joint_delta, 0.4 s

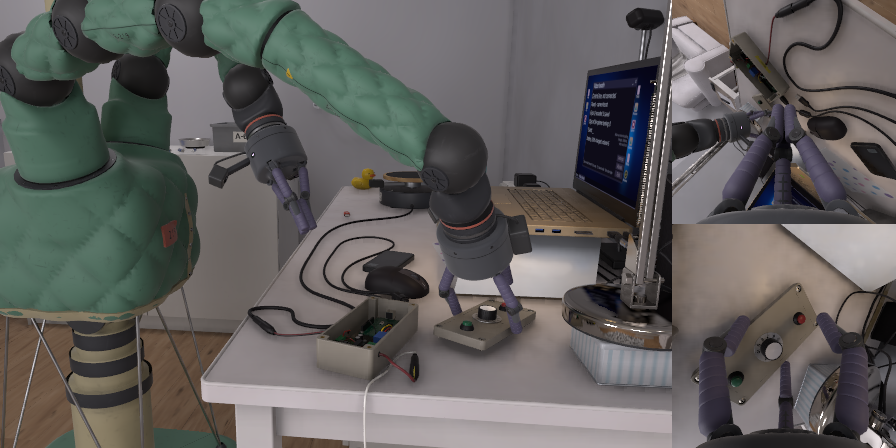R joints 22 64 7 47 17 50 -1, 738 -307 33, 30 44 -84, 47 70 53, 83. L joints -42 18 73 59 -65 13 151, 477 -259 126, 44 -43 -79, -63 48 -61, 2. Torso joints 157. Camera 616 -1028 300, -12 97 -22, 99 12 0

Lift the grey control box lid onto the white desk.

R501501500499499500500519 L499502495503503501497540
